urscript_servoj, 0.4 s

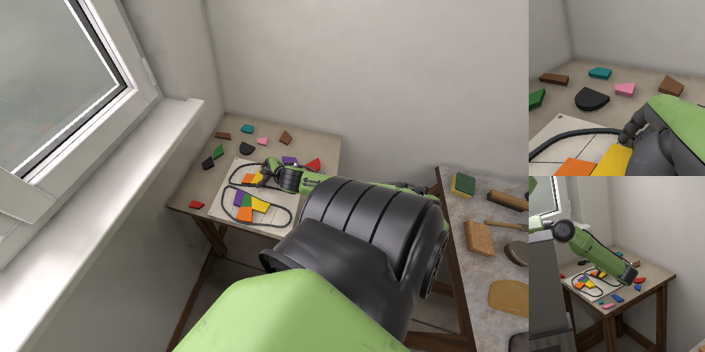R joints -27 46 112 -47 107, 409 -390 31, 46 27 -84, 50 -87 -1, 53, tips 15 0 124, 15 92 125, 7 43 71, -10 40 64. Torso joints 747. Base. Head -49 56. Camera 97 -54 691, 37 -43 -82, -75 -66 0
servoj([-0.4794, 0.8038, 1.9523, -0.8193, 1.8734])
rq_move(114)
set_thumb([0.015, 0.000, 0.124])
set_index([0.015, 0.092, 0.125])
set_middle([0.007, 0.043, 0.071])
set_ring([-0.010, 0.040, 0.064])
set_torso([0.747])
set_base([0.000, 0.000, 0.0000])
set_head([-0.8506, 0.9687])

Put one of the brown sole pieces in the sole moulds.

servoj([-0.4861, 0.8252, 1.9783, -0.8455, 1.8865])
rq_move(115)
set_index([0.015, 0.094, 0.125])
set_middle([0.007, 0.043, 0.074])
set_ring([-0.010, 0.040, 0.066])
set_base([0.000, 0.000, -0.0004])
